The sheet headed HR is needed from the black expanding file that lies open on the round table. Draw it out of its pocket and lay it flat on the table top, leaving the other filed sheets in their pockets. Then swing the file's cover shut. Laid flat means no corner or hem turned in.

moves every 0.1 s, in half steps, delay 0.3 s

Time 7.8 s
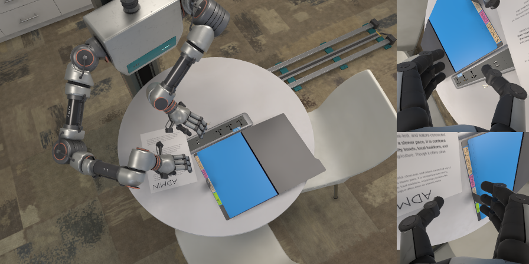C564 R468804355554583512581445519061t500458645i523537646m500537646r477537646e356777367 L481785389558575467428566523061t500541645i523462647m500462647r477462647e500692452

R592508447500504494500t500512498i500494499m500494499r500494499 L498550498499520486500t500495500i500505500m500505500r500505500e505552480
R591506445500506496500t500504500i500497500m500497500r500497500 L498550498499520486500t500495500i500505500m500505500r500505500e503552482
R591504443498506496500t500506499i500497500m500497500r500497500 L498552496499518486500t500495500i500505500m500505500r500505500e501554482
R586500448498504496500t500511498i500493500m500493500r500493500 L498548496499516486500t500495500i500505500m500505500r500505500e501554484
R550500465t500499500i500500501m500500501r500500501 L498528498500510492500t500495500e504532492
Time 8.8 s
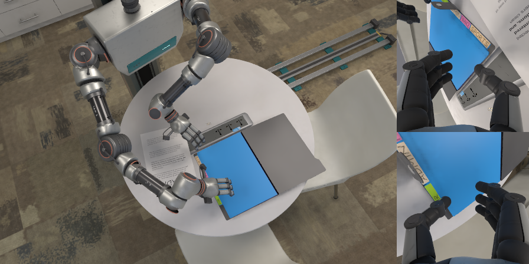C564 R508807334559580511579440514043t500469644i523530647m500530647r477530647e403772368 L480807388561562450452578539036t500528645i523475647m500475647r477475647e501715443

R504536498 L500522498e508528496
R506540500 L500526498e508532496
R504536500 L500524498e508534496
R502528500 L500524498e506534496
R502520502 L500524498e508532498
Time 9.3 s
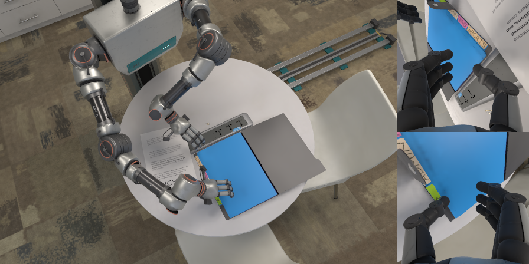C564 R509812333559580511579440514045t500468645i523531647m500531647r477531647e403773369 L480810387561562450452578539034t500527645i523475647m500475647r477475647e502718442

R506512504 L500514500e502518498
R510504506 Le500508500
R512502505 L498500500
R512502505
R508500504
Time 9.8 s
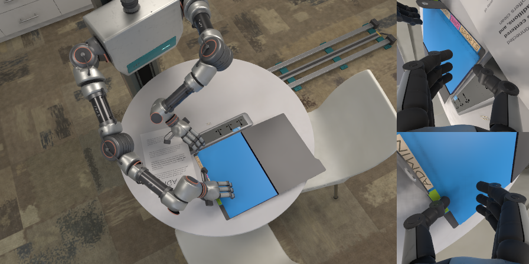C564 R510818333559580511579440514045t500468645i523531647m500531647r477531647e405775371 L480815387561562450452579539034t500527645i523475647m500475647r477475647e504726441

R504498502
R504496502t500498500
R504492502
R502488500
R502486500
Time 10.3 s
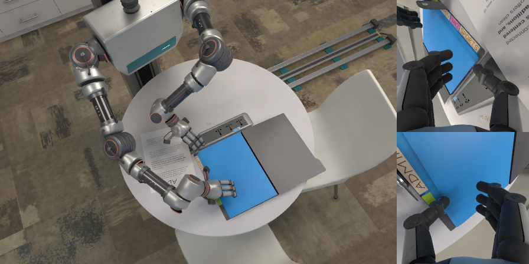C564 R512817334559580511579440515046t500467645i523531647m500531647r477531647e407775371 L480815387561562450452578539034t500527645i523475647m500475647r477475647e504726441

R502484502t500501500
R502482502
R502482502t500502500
R502484502
R502490500t500503500
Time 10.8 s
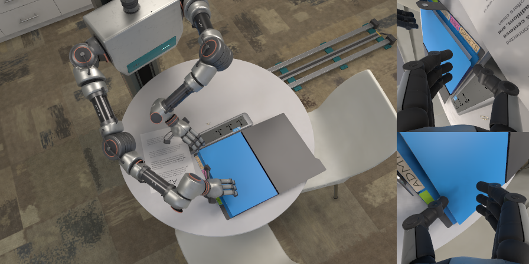C564 R513814335559580511579440514047t500466645i523531647m500531647r477531647e407774371 L480815387561562450452578539034t500527645i523475647m500475647r477475647e504726441

hold
hold
hold
L515502487e516516503
L529504477e530528507
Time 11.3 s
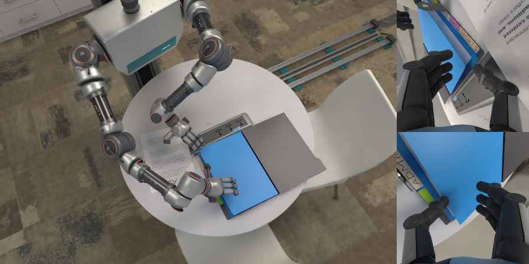C564 R513811335559580511579440515046t500467645i523531647m500531647r477531647e407772370 L480815387561562450452578539034t500527645i523475647m500475647r477475647e504726441

L535506474e530520509
L535504474e520506507
L529502477e514502505
R496498500 L525498479i500502500m500502500r500502500e510500504
R484494493 L515496487500500498500t500497499e504498502
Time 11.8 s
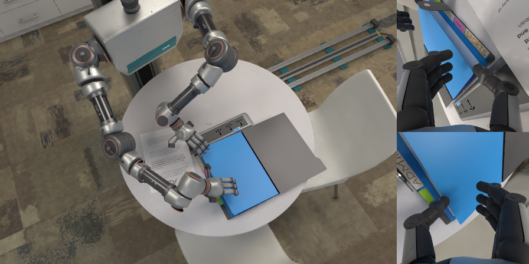C564 R513811335559580511579440515045t500468645i523531647m500531647r477531647e407772370 L486816382561562450452578539034t500527645i523475647m500475647r477475647e509730442

R467486484t500499500 L504494498t500493498i500503499m500503499r500503499e500498500
R457478480 L498492502498500502500t500491498i500504499m500504499r500504499
R453474478500498498500 L498488504496500506500t500494499i500502500m500502500r500502500
R457472480502492494500 L500486504494500510500t500494499i500503500m500503500r500503500
R463470484506484490500 L502482504495500512500t500497500
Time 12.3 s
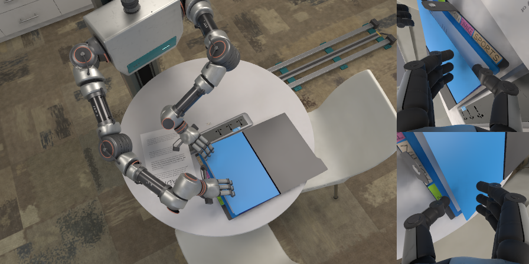C564 R508809333559580511579440514045t500468645i523531647m500531647r477531647e404772369 L490815379561562450452579539029t500524644i523477646m500477646r477477646e511730443

R467470490507478486500 L504478506495500514500t500496499i500504499m500504499r500504499
R472472495507476482500 L506476506493500516500t500498500i500502500m500502500r500502500
R474472501505476482500 L506472506491500518500t500496499i500503499m500503499r500503499
R480472505505476482500 L508470508491500518500t500499500i500501500m500501500r500501500
R490482504503484488500 L508470508491500518500t500497500i500502500m500502500r500502500
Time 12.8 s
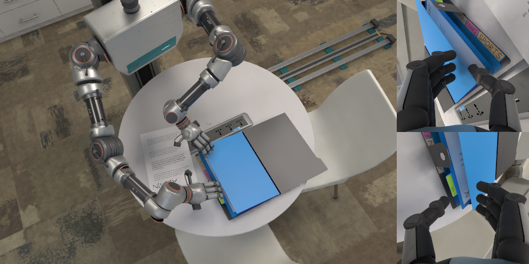C564 R498800329564574521570432522045t500468645i523531647m500531647r477531647e396772366 L490811380554565447444575535019t500517643i523481646m500481646r477481646e517726446

L508472508493500518500t500499500i500501500m500501500r500501500
L510476508493500516500t500498500i500502500m500502500r500502500
L508480508493500512500t500498499
L506484506494500508500t500496499i500503500m500503500r500503500
L506488502496500506500
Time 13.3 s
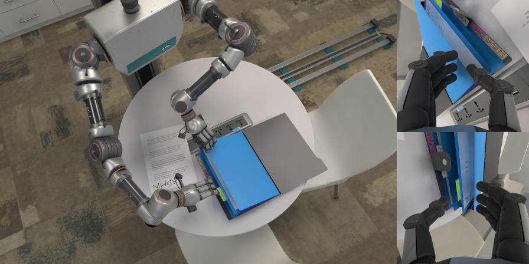C564 R494796330568566532559425529045t500468645i523531647m500531647r477531647e394772366 L492803382542569441432567529014t500515643i523483646m500483646r477483646e528721453

Li500502500m500502500r500502500
L502498500500500502500t500497500i500502500m500502500r500502500
Li500502500m500502500r500502500
Lt500497500i500502500m500502500r500502500
Li500502500m500502500r500502500
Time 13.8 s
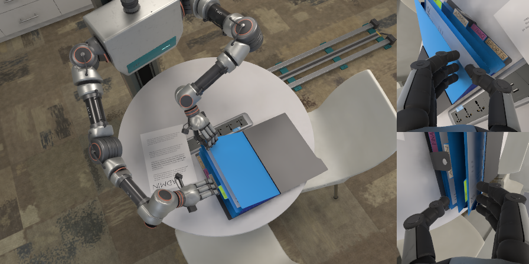C564 R494796330568566532559425529045t500468645i523531647m500531647r477531647e394772366 L494800383538569439428563527008t500512642i523486645m500486645r477486645e533720458

R502502500502500498500 Lt500497500i500502500m500503500r500502500
R510516502506500492500 Lt500497499
R520534505507500486500 Lt500496499i500502500m500503499r500502500
R528542509509500480500 Li500502500m500504499r500502500
R531540513511500477500
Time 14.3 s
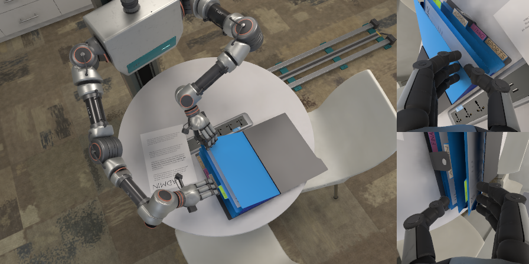C564 R495796330569565533558424528045t500468645i523531647m500531647r477531647e395772366 L494800383538570439427563527005t500510643i523489645m500488646r477489645e533720458

R533538512509500480500 Lt500496499i500502500r500502500
R533534514507500484500 Lm500505499
R533530516505500488500 Lr500502499
R531524515504500492500 Lt500495498i500501499r500503499
R529516513502500496500 Lm500506498
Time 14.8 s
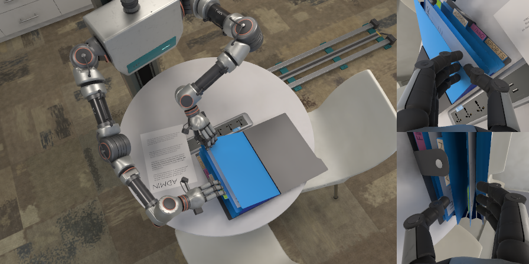C564 R503806333579548539543412521045t500468645i523531647m500531647r477531647e400780371 L494800383538570439427563527004t500510643i523491645m500488646r477490646e533720458

R525512511 Li500501500
R512514505
R498516500
R488508495
R480498491498502504500
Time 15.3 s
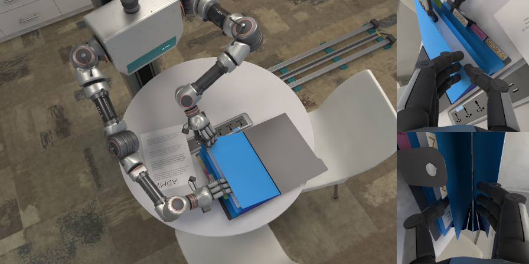C564 R510811336581543540538410519045t500468645i523531647m500531647r477531647e408781375 L494800383538569439427563527004t500510643i523492645m500488647r477491646e533720458

R477492489496500506500i500500499m500500499
R477490489496500508500i500499499m500499499r500499499
R484490491496500508500t500504499i500497499m500497499r500497499
R492492496496500506500t500502500i500498500m500498500
R496494498498500506500i500499500m500499500r500499500
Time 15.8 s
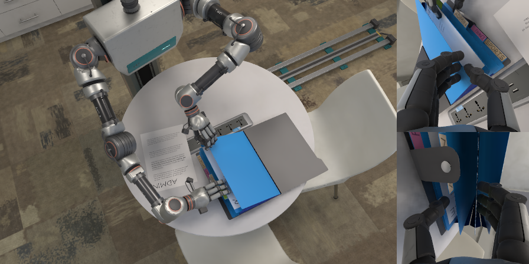C564 R506812334580546539541411520046t500468645i523532647m500531647r477531647e405782374 L494800383538569439427563527003t500510643i523493645m500489646r477491646e533720458

R496492498498500506500t500504499i500498500m500498500r500498500
R498492498496500506500t500504500i500495500m500496500r500495500
R498492498496500506500t500504500m500495500
R498492498496500506500t500504500i500495500r500495500
R498492498498500506500t500504500i500495500m500495500r500495500
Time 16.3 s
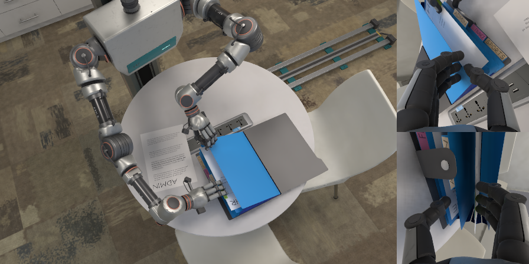C564 R504810333577552537547415523041t500471644i523529646m500529646r477529646e402780372 L494800383538569439427563527003t500510643i523493645m500489646r477491646e533720458

R498492498498500506500t500504500i500495500m500495500r500495500
R498494500496500506500t500504500i500495500r500495500
R498494500496500506500t500504500i500495500m500495500r500495500 Lt500494498r500501500
R498492500498498506500t500504500i500495500m500495500r500495500
R498492500498498506500t500504500i500495500m500495500r500495500
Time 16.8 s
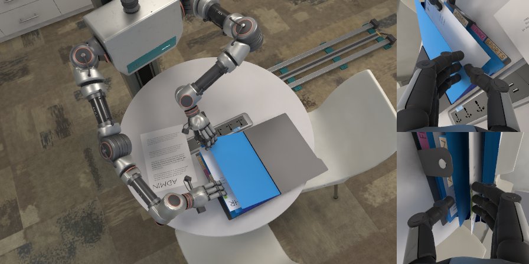C564 R503808333574557536552418525029t500476644i523523647m500523646r477523647e402778371 L494800383538569439427563527003t500510643i523493645m500489646r477491646e533720458

R500494500496500506500t500504501i500495500m500495500r500495500
R500494500496500506500t500504501i500495500m500495500r500495500
R500494500496500506500t500504500i500495500m500495500r500495500
R502494500496500506500t500505500i500495500m500495500r500495500
R502494500498500506500t500502499i500499499m500499499r500499499
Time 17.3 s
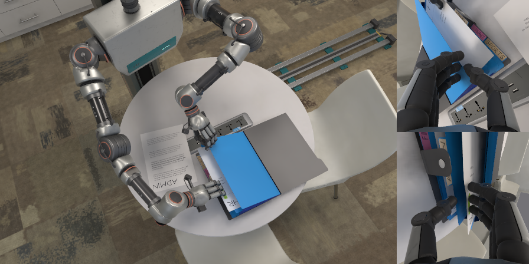C564 R503806333570563534556422528017t500481645i523516647m500517647r477516647e402775370 L494800383538569439427563527003t500510644i523493645m500489646r477490646e533720458

R502494500498500506500t500506498i500497499m500497499r500497499
R502494502496500506500t500504500i500495500m500495500r500495500
R502496502i500496500m500496500r500496500
R500496500t500503501i500496500m500496500r500495500
R494494496502500498500t500504501i500495500m500495500r500495500
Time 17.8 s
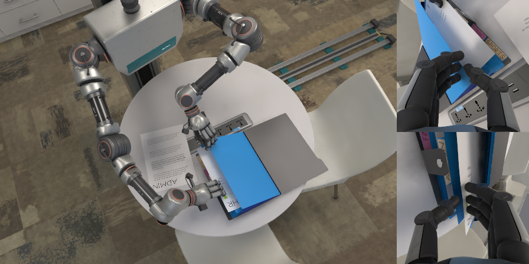C564 R503804333566567532561426530007t500487644i523512646m500512646r477512646e402773369 L494800383538569439427563527003t500510644i523493645m500489646r477490646e533720458

R486490493504500494500t500504500i500495500r500495500
R480490491505500488500t500505500i500495500m500495500r500495500
R478492491507500486500t500506500i500494500m500494500r500494500
R486496493506500490500t500507499m500493499
Rt500506498i500497499m500495498r500497499
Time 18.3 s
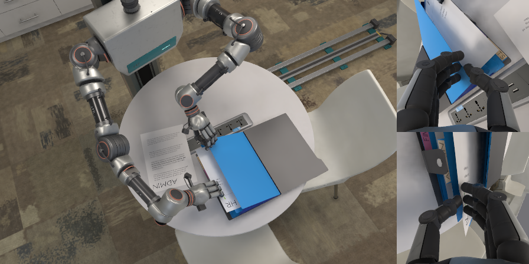C564 R501802332568566533559425529000t500491646i523506647m500507647r477506647e401772368 L494800383538569439427563527003t500509644i523493645m500489646r477490646e533720458

Rt500511495i500495498m500492497r500494498
Rt500515493i500493497m500489496r500493497
Rt500515493i500493497r500493497
Rm500488495
hold
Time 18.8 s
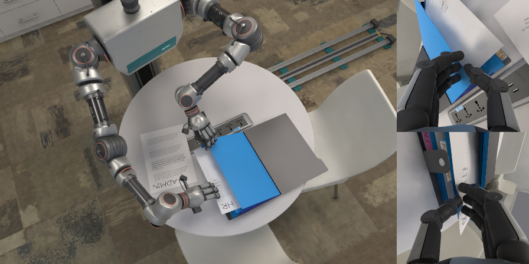C564 R499802331572560535554420526000t500492646i523501647m500508649r477500647e398775368 L494800383538569439427563527003t500509644i523493645m500489647r477490646e533720458

hold
R500500500 Lt500493497i500501500m500506498
hold
hold
R496498498
R475490487502500496500t500510495i500499500r500501500
